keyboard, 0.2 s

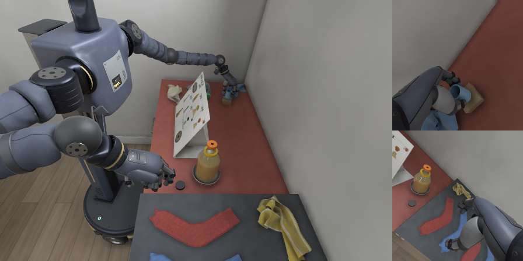R -84 463 287, 0 100 0, 98 0 22, 73, tips 15 3 124, 24 90 126, 6 91 125, -10 40 66, -21 40 59. L 282 733 1159, 0 100 0, -92 0 39, 27, tips 15 -24 124, 24 -66 126, 6 -66 125, -10 -41 57, -22 -41 52. Base. Camera 1572, 6 69 72, 100 -8 0

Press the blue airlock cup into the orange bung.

R> x1 L> r6 x15
